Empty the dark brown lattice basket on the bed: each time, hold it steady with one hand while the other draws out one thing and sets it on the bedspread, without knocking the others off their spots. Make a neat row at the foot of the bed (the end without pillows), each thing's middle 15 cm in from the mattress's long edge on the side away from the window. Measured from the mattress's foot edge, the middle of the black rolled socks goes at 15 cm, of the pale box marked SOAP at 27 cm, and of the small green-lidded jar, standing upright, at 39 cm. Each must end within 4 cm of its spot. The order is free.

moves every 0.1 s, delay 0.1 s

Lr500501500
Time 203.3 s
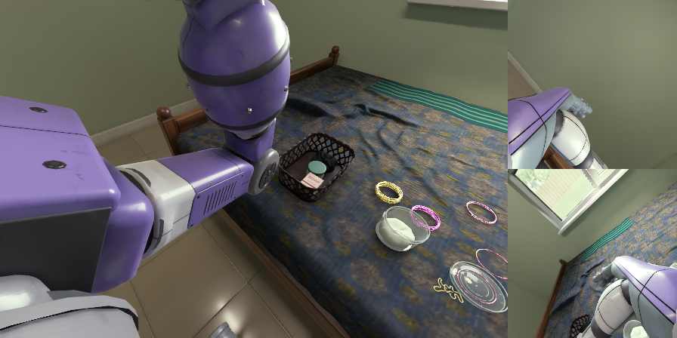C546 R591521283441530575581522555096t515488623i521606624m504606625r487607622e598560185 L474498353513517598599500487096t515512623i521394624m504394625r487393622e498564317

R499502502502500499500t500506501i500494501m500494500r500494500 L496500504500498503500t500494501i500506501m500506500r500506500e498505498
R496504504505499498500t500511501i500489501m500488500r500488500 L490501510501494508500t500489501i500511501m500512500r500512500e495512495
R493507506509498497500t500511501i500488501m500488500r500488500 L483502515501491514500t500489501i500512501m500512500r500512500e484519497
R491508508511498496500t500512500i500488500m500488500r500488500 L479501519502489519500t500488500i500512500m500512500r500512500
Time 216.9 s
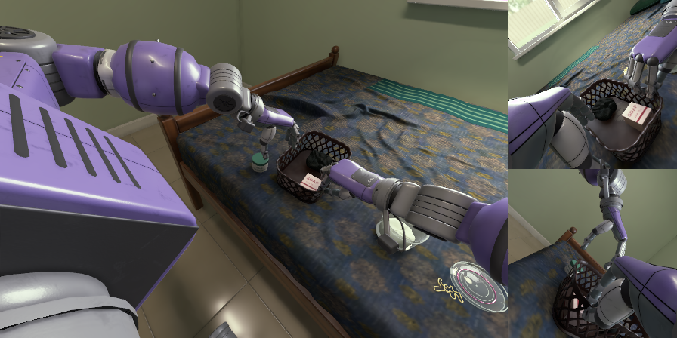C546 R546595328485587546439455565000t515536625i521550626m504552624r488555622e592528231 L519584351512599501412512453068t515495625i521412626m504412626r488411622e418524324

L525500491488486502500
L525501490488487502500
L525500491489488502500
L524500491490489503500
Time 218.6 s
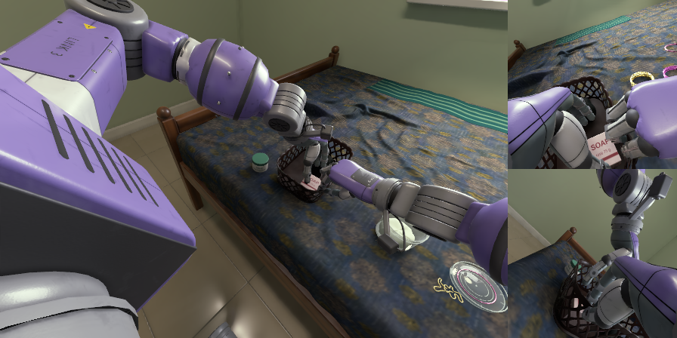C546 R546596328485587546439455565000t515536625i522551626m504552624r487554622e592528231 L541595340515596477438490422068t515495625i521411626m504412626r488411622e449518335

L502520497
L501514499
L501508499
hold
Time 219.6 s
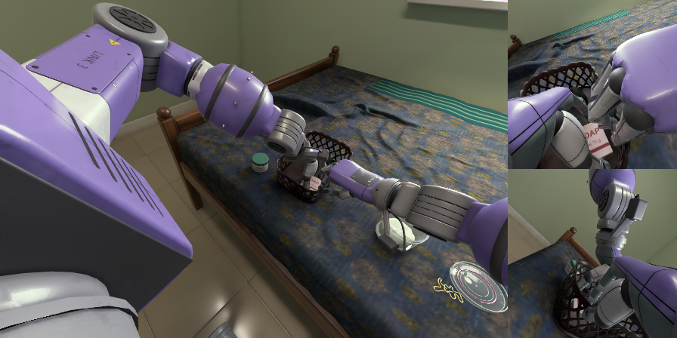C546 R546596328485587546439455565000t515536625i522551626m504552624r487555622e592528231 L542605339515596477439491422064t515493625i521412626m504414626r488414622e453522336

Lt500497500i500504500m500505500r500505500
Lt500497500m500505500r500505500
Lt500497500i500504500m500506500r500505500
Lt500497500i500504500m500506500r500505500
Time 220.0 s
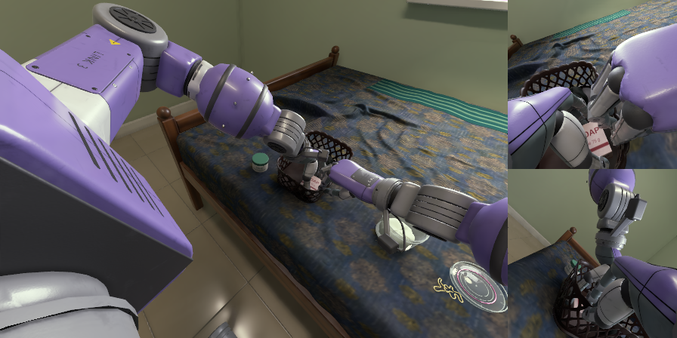C546 R546596328485587546439455565000t515536625i522551626m504552624r487554622e592528231 L542605339515596477439491422056t515489625i521417626m504420626r488420622e453522336

Lt500501500i500504500m500502500r500505500
Li500505500r500505500
Li500505500r500500499
Li500506500m500499500r500499500
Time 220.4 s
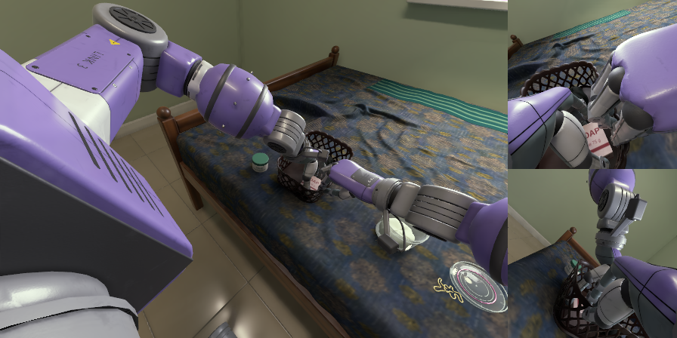C546 R546596328485587546439455565000t515536625i522551626m504552624r487554622e592528231 L542605339515596477439491422053t515490625i521422626m504423626r488425622e453522336

Lt499500500i500506500
Lt500499500i500502500m500502500
Lt500492499i500503499m500504499r500501500
Lt501486499i500506499m501505499r500502500
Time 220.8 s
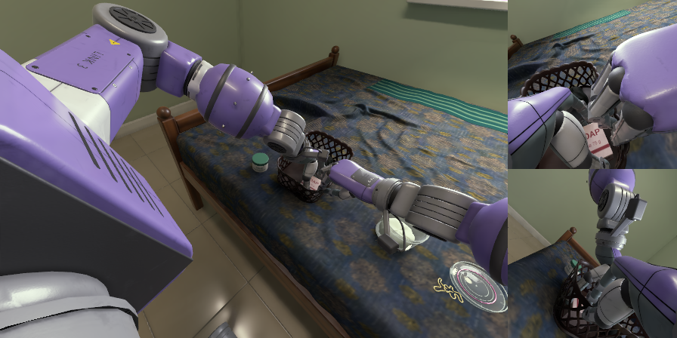C546 R546596328485587546439455565000t515536625i522551626m504552624r487554622e592528231 L542605339515596477439491422052t515492625i521426626m504423626r487424622e453522336

Lt501484498i500508498m501504498
Lm500504499r500502499
Lt501484499i499511498m500507499r500503499
hold
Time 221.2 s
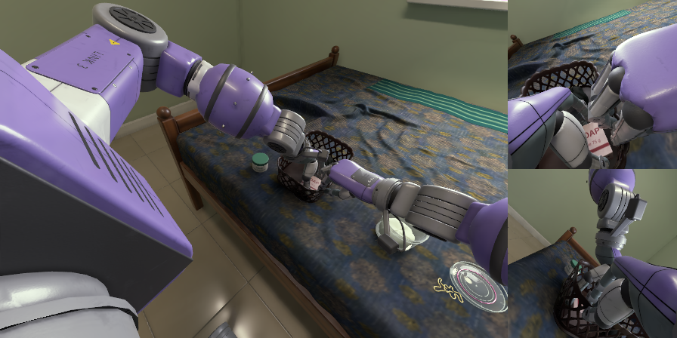C546 R546596328485587546439455565000t515536625i522551626m504552624r487554622e592528231 L542605339515596477439491422048t515489624i521426625m504425625r487425622e453522336

Lr500502500
L499498500
L498488502
L497476503e488493498
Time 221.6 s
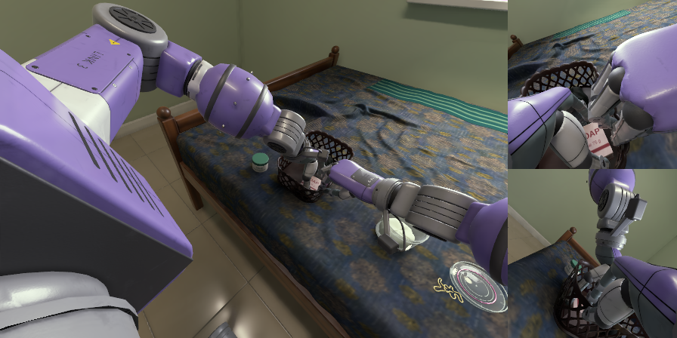C546 R546596328485587546439455565000t515536625i522551626m504552624r487554622e592528231 L542605339515596477439491422048t516490625i521427625m504426626r487426621e452522336

L495463505
L493455506
L488453510500501500500
L482457515500503500500
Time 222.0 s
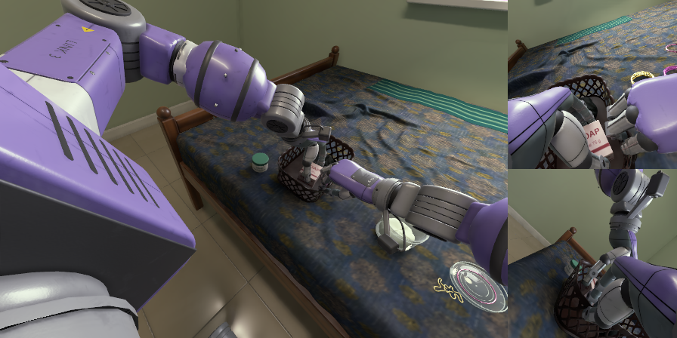C546 R546596328485587546439455565000t515536625i522551626m504552624r487554621e592528231 L540591341515596477439491421048t516490625i520427625m504426626r487426621e446517335

L473471524500504500500
L465486531500505500500
L461501534499505501500
L460508535499505501500
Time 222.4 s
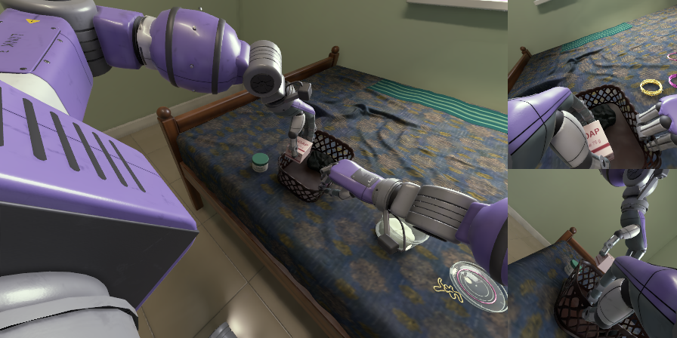C546 R546596328485587546439455565000t515536625i522551626m504552624r487554621e592528231 L529578350514596476435491425048t516490625i520427625m504426626r487426621e433516331

L461510535500505501500
L459511536500505501500t499483498i500509498m500505498
L460512535500506501500
L461512534500506501500
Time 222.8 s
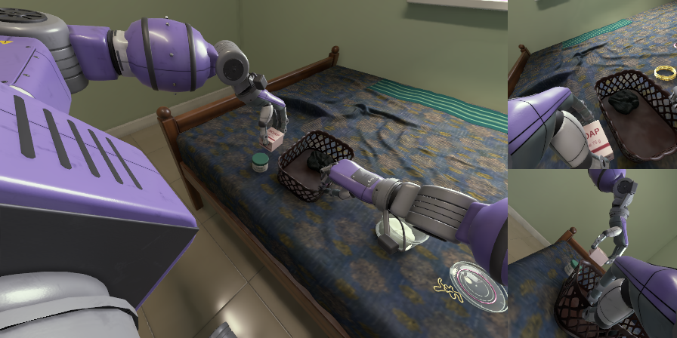C546 R546596328485587546439455565000t515536625i522551626m504552624r487554621e592528231 L512582364512596474430490430048t516490625i521427625m504426626r487426621e423521327

L461515534500505501500
L463518532500505501500
L466523530500505501500
Ri499495498m500498499r500498499 L472526525500504500500
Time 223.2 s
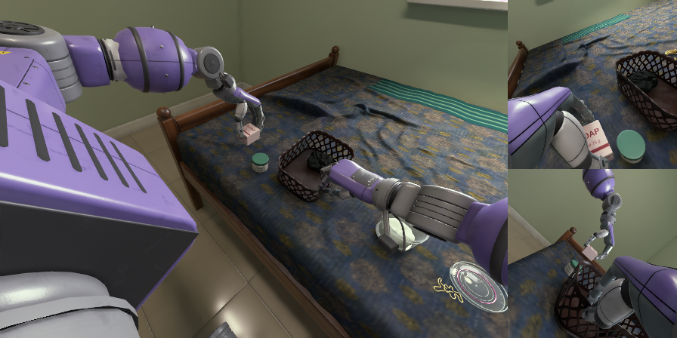C546 R546596328485587546439455565000t516536625i522551626m504552624r487554621e592528231 L496588377509596472425488435048t515489625i521427625m504426625r487426622e421524326

L479529518
L486529512501501501500
L494525506501501501500
L498520502
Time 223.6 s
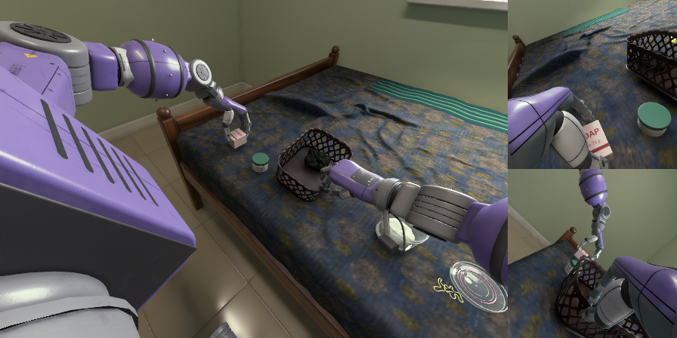C546 R546596328485587546439455565000t515536625i521550625m504551624r487554621e592528231 L487600385508596472422488438048t515489625i521427625m504426625r487426622e425525328

L500514500
L500509500
L500504500
hold
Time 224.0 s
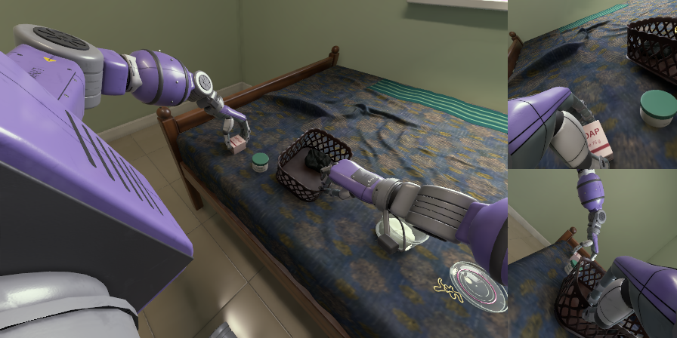C546 R546596328485587546439455565000t515536625i521550625m504551624r487554621e592528231 L486606386508596472422488439048t515490625i521427625m504426625r487426621e427527329

hold
L499503500t500491500i500504500m500502500r500501500
Lt501500500i500499500m500500501r500500501
Lt500501500m500499500r500499500
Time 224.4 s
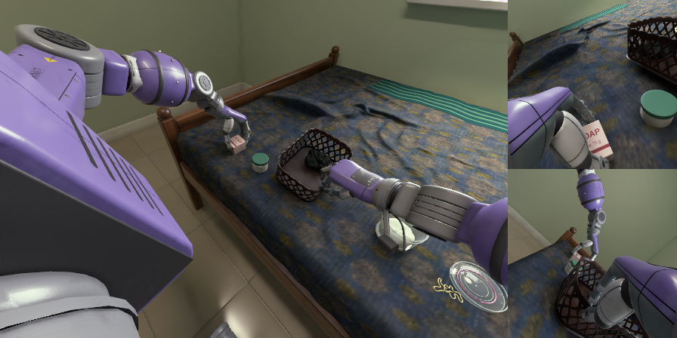C546 R546596328485587546439455565000t515536625i521550625m504551624r487554621e592528231 L486606386508596472422489439048t515490625i521427625m504426625r487426621e428527329

L499502500t500501500i500498500m500498500r500498500
L500500500t499502500i500498500m500498499r500497499
L500496499t500502500i500497500m500497500r500497500
L500487499t500507500i500488500m500489500r500488500
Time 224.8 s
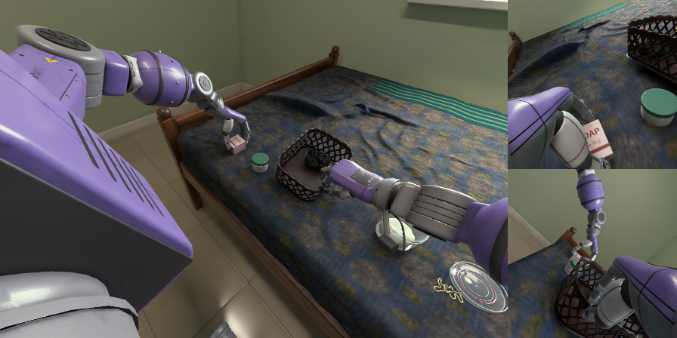C546 R546596328485587546439455565000t515536625i521550625m504551624r487554621e592528231 L486607386507596472422488439053t515493625i521425625m504424625r487424622e428527329

L501476499500501499500t500511500i500483500m500484500r500484500
L506465497502503498500t500511500i500483500m500483500r500483500
L511460494503507497500t500505500
L516465491506511495500t500499500
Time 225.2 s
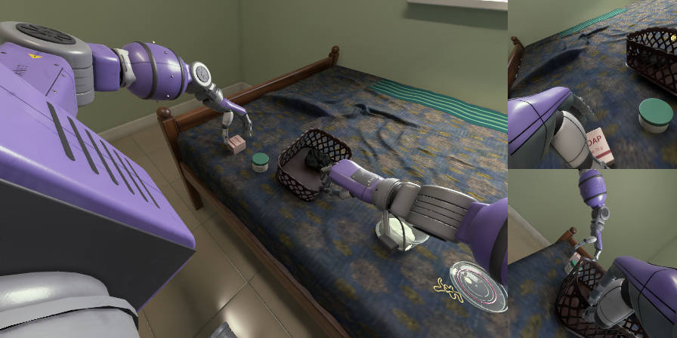C546 R546596328485587546439455565000t515536625i521550625m504551624r487554621e592528231 L487598385508596473421490440079t515503625i521408626m504409625r487408622e424525328

L519476489508514494500t500498500
L521484488509515493500
L522489488509516493500
L521493488509516494500
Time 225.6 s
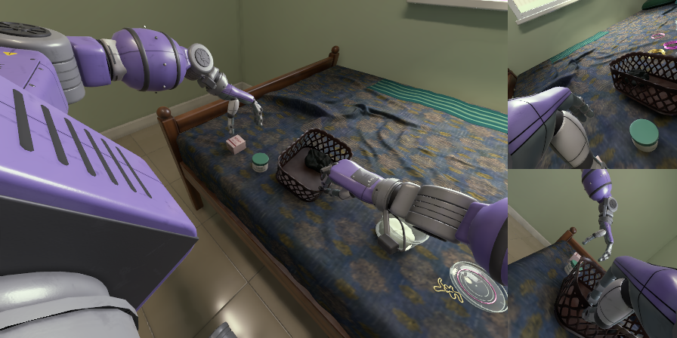C546 R546596328485587546439455565000t515536625i521550625m504551624r487554621e592528231 L495586382512598482411502455083t515503625i521405625m504404625r487403622e421524326

L522495488509516495500
L522498488509516495500e506503502
L522499488509516496500
L521500488510515496500
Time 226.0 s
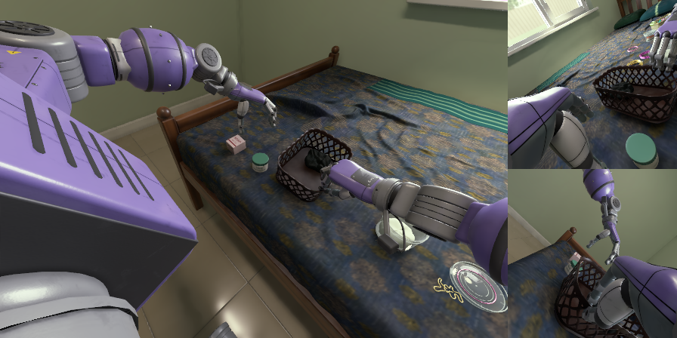C546 R546596328485587546439455565000t515536625i521550625m504551624r487554621e592528231 L504584377516598492403514478083t515503625i521405625m504404625r487403622e423524327

L522498488510515496500
Rt500515495i500497499m501498499 L522500487510516497500
L523500488511516497500
L522501488511516498500
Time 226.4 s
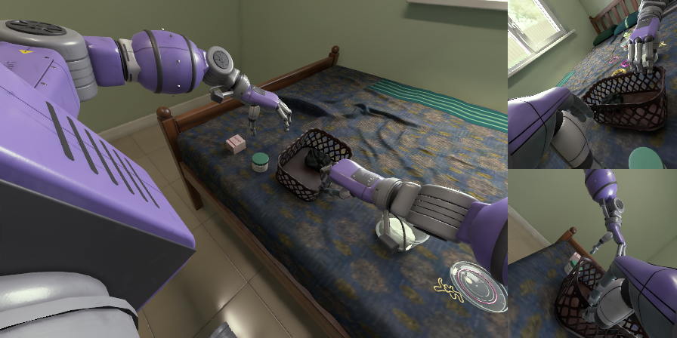C546 R546595328485587546439455565000t515536625i521550625m504551624r487554621e593528231 L513584373520598502402520503083t515503625i521404625m504404625r487403622e426524329

L522500488511515498500
L522500488511515499500
L522500488511515499500
L522500488512515500500
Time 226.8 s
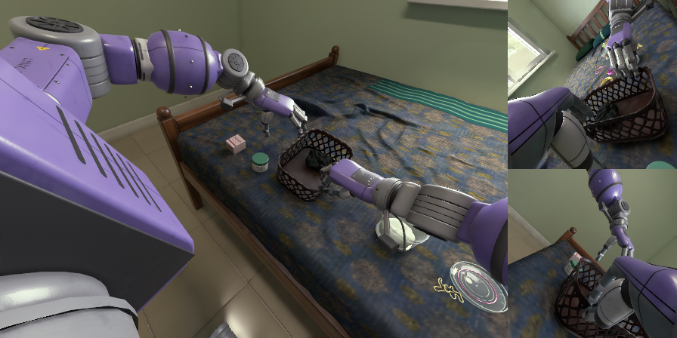C546 R546595328485587546439455565000t515536625i521550626m505551624r487554621e592528231 L523584368524596513406520528083t515503625i521404625m504404625r487403622e431523331

L523500487512515500500
L523500487512515501500
L523501488511515501500
L525500487510513501500
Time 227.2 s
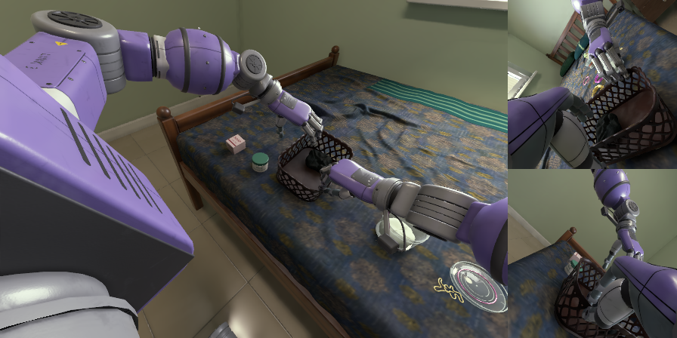C546 R546595328485587546439455565000t515536625i521550626m505551624r487554621e592528231 L532584363528593523414513550083t515503625i521404625m504404625r487403622e438522333

L525500487509510501500
L525500487506507501500
L522500489504504500500
L513500493
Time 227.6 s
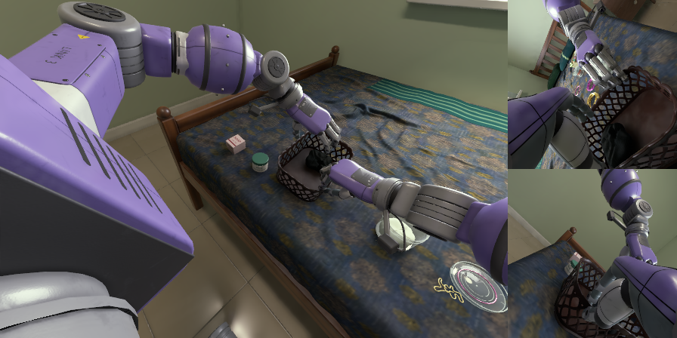C546 R546595328485587546439455565000t515536625i521550626m505551624r487554621e592528231 L543584359530590530423504564083t515503625i521404625m504404625r487403622e446520335

L505500497
hold
L500500500
Li500499500m500499500r500499500
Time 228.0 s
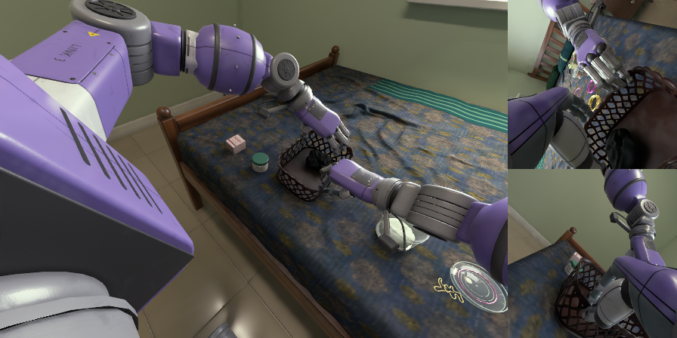C546 R546595328485587546439455565000t515536625i521551626m505551624r487554621e593528231 L546584357531590531424503565083t515503625i521404625m504404625r487403622e449520336

R498498502498500498500 L500502501499499501500
R497497504496500496500 L501504502499497501500
R496496506494500495500 L502506503499496501500
R496497505493500495500 L502506503499494501500
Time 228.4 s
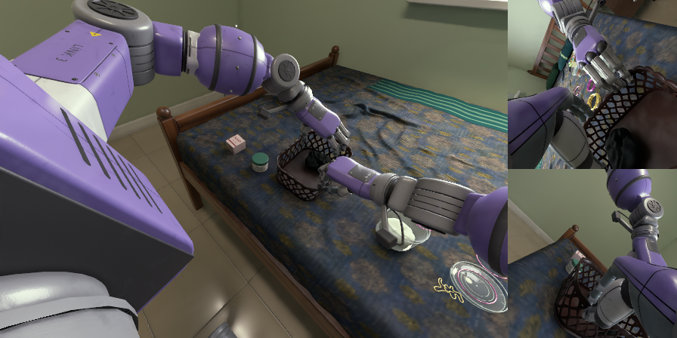C546 R545595329488590543438460567000t515536625i521551626m505551624r487554621e591524234 L546585357529590531422503563084t515503625i521403625m504403625r487403622e449520336

R495497505493500495500 L502507503498492501500
R496497505494500495500 L502507503498490502500
L503509504498489502500
R500499501499500498500 L504511503498490502500
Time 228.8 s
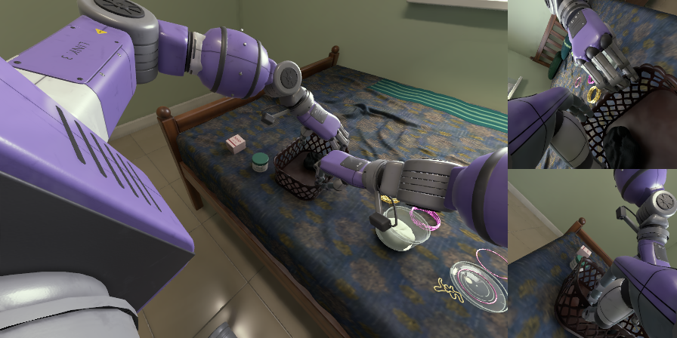C546 R544594330495594534435471570000t515537624i521551626m505551624r487554621e583513241 L547588359523592532415503553084t515503625i521403625m504403625r487403622e451519336

L503519504498493502500
L503524505
L502525504
L502522503
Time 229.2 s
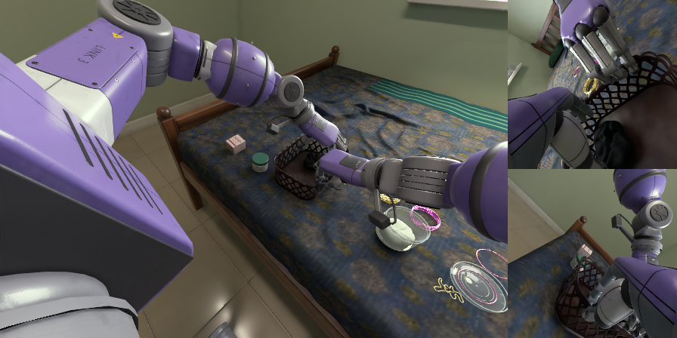C546 R544594330496594534435472570000t515537624i521551626m505551624r487554621e582511242 L548596361519593532411502546084t515503625i521403625m504403625r487403622e456520337

L502520503
L501517503
L501514502
L501511502
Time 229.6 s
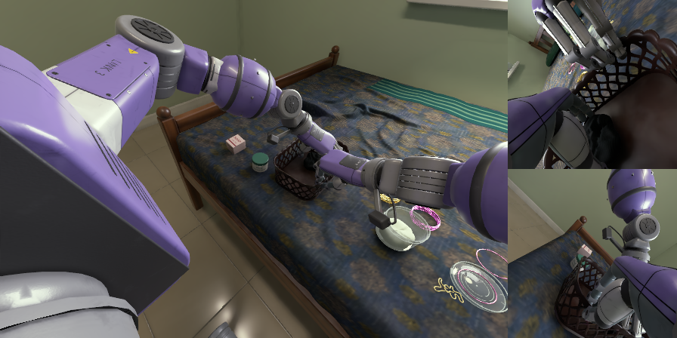C546 R544594330496594534435472570000t515537624i521551626m505551624r487554621e582511242 L549604362519593532411502546084t515503625i521403625m504403625r487403622e458525337

L501507501
L500503500
hold
hold
Lt500498500i500503500m500503500r500502500
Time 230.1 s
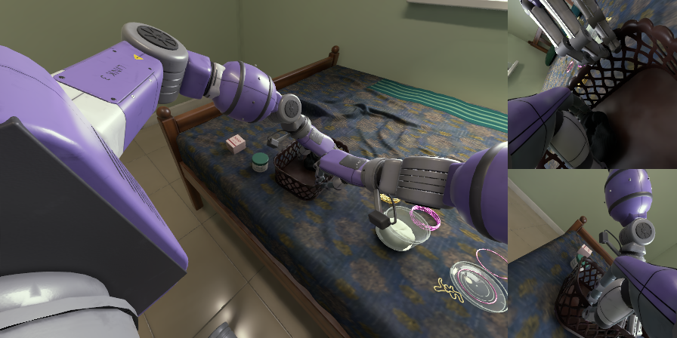C546 R544594330496594534435472570000t515537624i521551626m505551624r487554621e582511242 L549607362519593532411502546084t515503625i521403625m504403625r487403622e459527337

Lt500493500i500508500m500509500r500508500
Lt500489500i500512500m500512500r500512500
Lt500490500i500512500m500512500r500512500
Lt500490500i500512500m500512500r500512500
Lt500490500i500505500m500505500r500505500
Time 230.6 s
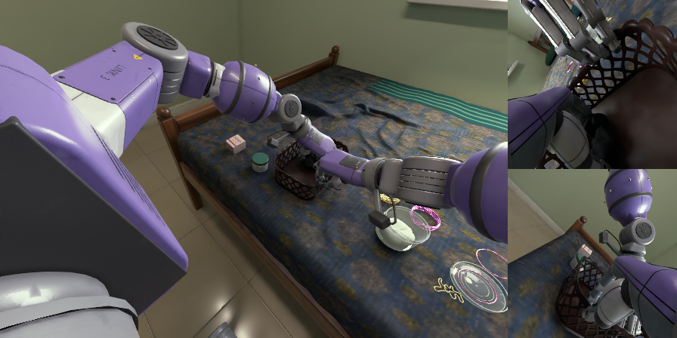C546 R544594330496594534435472570000t515537624i521551626m505551624r487554621e582511242 L549607362519593532411502546066t515495625i521414625m504414625r487414622e459527337

Lt500490500i500505500m500505500r500505500
Lt500499500i500502500m500501500r500505500
Lt500494499i500506499m501504499
Lt500488499i500509499m501506499r500504500
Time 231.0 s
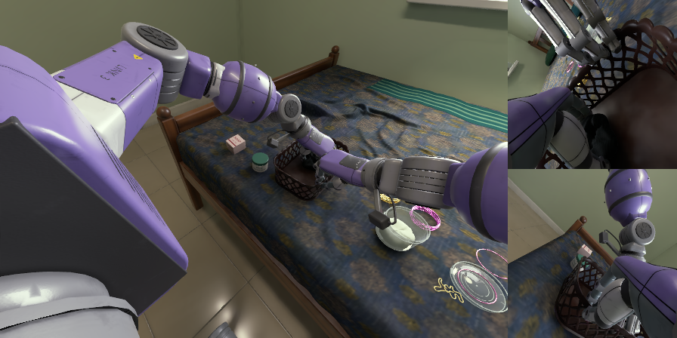C546 R544594330496594534435472570000t515537624i521551626m505551624r487554621e582511242 L549607362519593532411502546058t515491625i521419626m504418626r487421622e459527337

Lt500485499i500509499
Lt500485499i500509499m500507499r500504500
Lt500486498i500509499m500507499r500505500
Lt500486498i500508499m500507499r500506500
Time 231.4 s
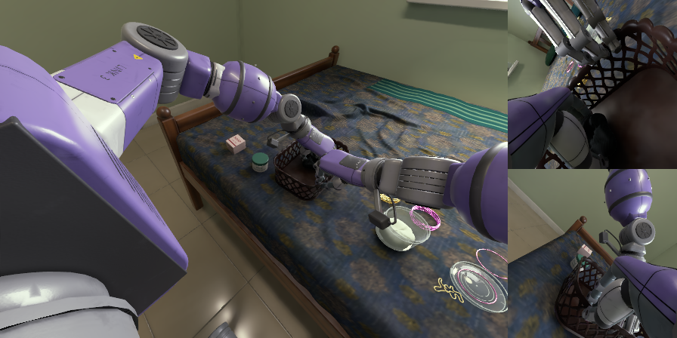C546 R544594330496594534435472570000t515537624i521551626m505551624r487554621e582511242 L549607362519593532411502546048t516486624i521425625m504422625r487424622e459527337

Lt500490499m500506500r500506500
Lt500494500i500504500r500506499
L499493501t499498500i500502500
L496481502r501505499
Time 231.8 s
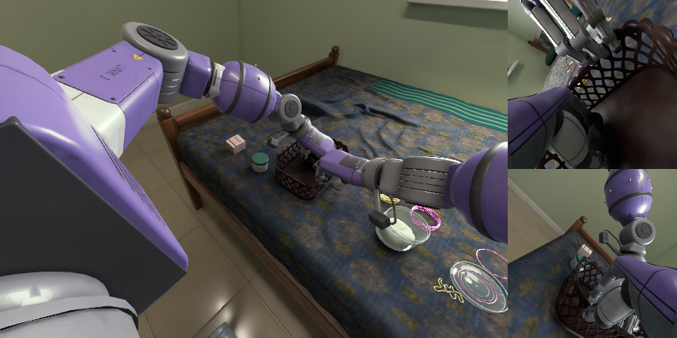C546 R544594330496594534435472570000t515537624i521551626m505551624r487554621e582511242 L549607362519593532411502546039t516482624i521429624m504427625r487429622e459527337

L493467503t499497500i500502500
L491457504t499497500i500501500
L486453508500498501500r500503500
L476458514499496501500t499496500
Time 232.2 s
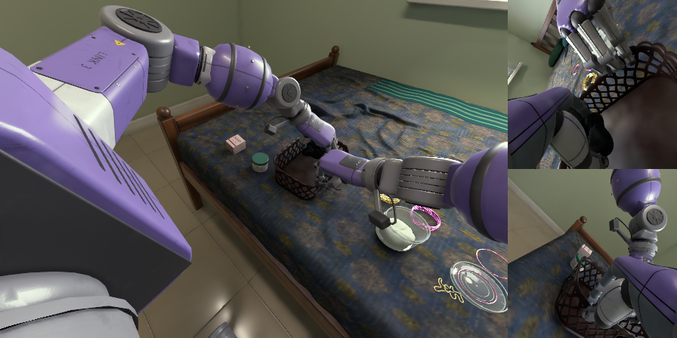C546 R544594330496594534435472570000t515537624i521551626m505551624r487554621e582511242 L547594363519593532411502546043t516486625i521429625m504428625r488432622e454521336

L465471520499495500500
L456486524500493500500
L452500525500491500500i500501500
L451505526500491500500t500495499
